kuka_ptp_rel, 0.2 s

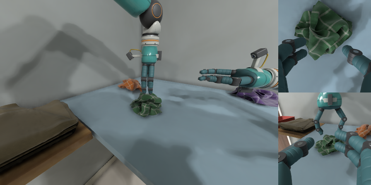R joints 49 51 -21 77 144 -73 2, 529 -153 105, 0 100 -1, 100 0 -1, 35, tips 0 -27 145, 12 25 147, -12 25 147. L joints 129 36 -116 79 -59 61 56, 551 41 54, 0 0 -100, 100 -1 0, 62, tips 0 40 145, 12 -39 146, -12 -39 146. Torso joints 423. Base. Head 10 22. Camera 193 16 173, 91 16 -38, 17 -98 0

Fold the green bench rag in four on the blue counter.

R: PTP_REL {A1 0.00, A2 0.03, A3 0.02, A4 0.05, A5 0.01, A6 0.02, A7 0.02}
R: GRIP(35.4)
L: PTP_REL {A1 -0.02, A2 0.22, A3 -0.34, A4 1.53, A5 -0.61, A6 -1.02, A7 1.11}
L: GRIP(52.6)
L: SET_thumb({thumb_x 0.0, thumb_y -5.0, thumb_z -0.1})
L: SET_index({index_x 0.0, index_y 5.4, index_z 0.0})
L: SET_middle({middle_x 0.0, middle_y 5.4, middle_z 0.0})
